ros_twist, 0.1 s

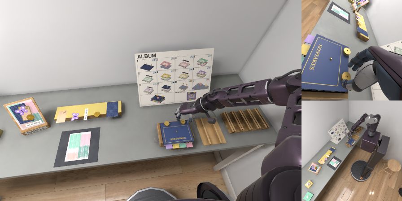R 413 -255 950, -7 4 -100, 51 86 0, 30, tips 13 18 105, 18 61 105, 3 61 105, -10 62 102, -23 63 92. Base. Camera 122 -21 1576, 57 -14 -81, -24 -97 0

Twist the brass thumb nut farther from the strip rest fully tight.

twist: {linear: {x: 0.000, y: 0.000, z: 0.000}, angular: {x: 0.00, y: 0.00, z: 0.00}}
gripper: {position: 0.053}
thumb: {thumb_x: 0.000, thumb_y: -0.092, thumb_z: 0.001}
index: {index_x: 0.005, index_y: 0.083, index_z: 0.001}
middle: {middle_x: 0.001, middle_y: 0.086, middle_z: 0.006}
ring: {ring_x: 0.005, ring_y: -0.105, ring_z: -0.090}
little: {little_x: 0.020, little_y: -0.101, little_z: -0.040}
cmd_vel: {linear: {x: 0.000, y: 0.000}, angular: {z: 0.00}}
